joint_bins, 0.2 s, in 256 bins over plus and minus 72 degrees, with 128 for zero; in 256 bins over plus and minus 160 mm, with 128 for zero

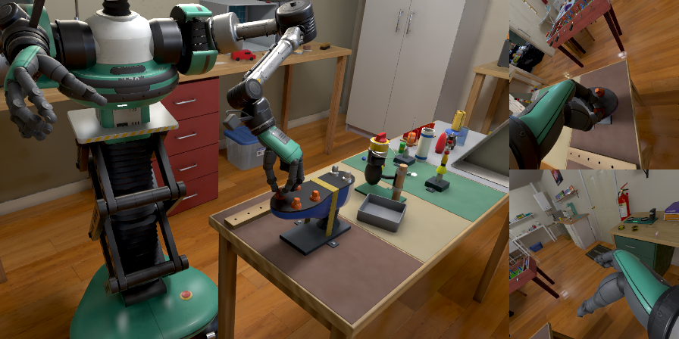R joints 61 64 -35 133 -141 78 -60, 528 -188 409, 63 57 -53, 70 -72 6, 96, tips 15 -12 123, 21 106 124, 4 106 125, -13 107 122, -28 104 102. L joints 119 45 -123 112 63 -77 108, 518 206 168, -2 0 -100, -80 -60 1, 5, tips 17 -37 123, 23 -56 125, 5 -58 124, -10 -40 61, -21 -40 55. Torso joints 269. Base. Camera 1135 -254 614, -75 47 -46, 51 86 5

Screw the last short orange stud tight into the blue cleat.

129 128 128 128 129 128 128 255 128 128 128 128 128 128 128 128 128 128 128 128 128 128 128 129 143 128 133 124 153 86 0 127 127 128 128 128 128 128 128 128 128 128 127 128 128 127 126 128 128 128
